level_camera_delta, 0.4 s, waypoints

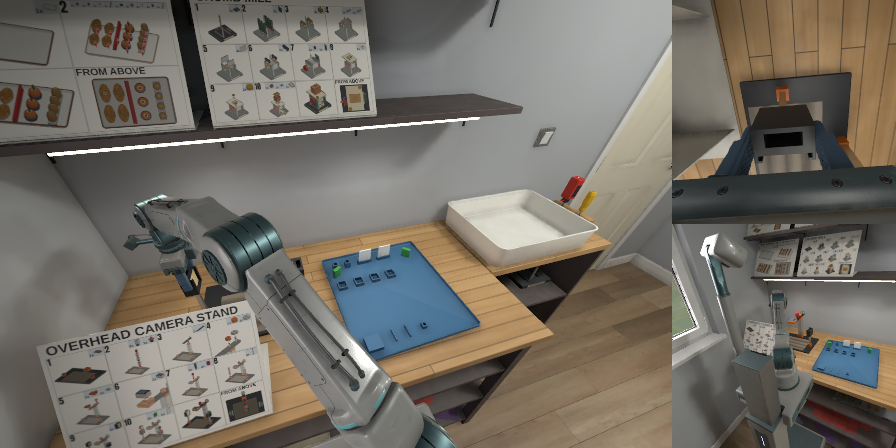R -414 559 506, 0 100 1, -27 -1 96, 58. Base. Camera 775, 0 59 81, 100 0 0

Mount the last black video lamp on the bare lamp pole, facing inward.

R500510500500500500490
